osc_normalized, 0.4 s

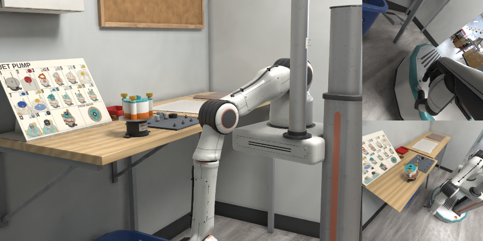R 139 268 282, -15 -8 -99, 28 -96 3, 15, tips 24 40 155, 25 95 157, 3 60 103, -14 57 94, -30 56 85. Base. Camera -777 1357 1174, 71 -68 -18, -70 -72 -2

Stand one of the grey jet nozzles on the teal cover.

[0.003, -0.001, -0.092, 0.000, 0.000, 0.000, 0.78, 0.000, 0.000, 0.000, 0.000, 0.000, 0.000, 0.000, 0.000, 0.000, 0.000, 0.000, 0.000, 0.000, 0.000, 0.000, 0.000, 0.000, 0.000]
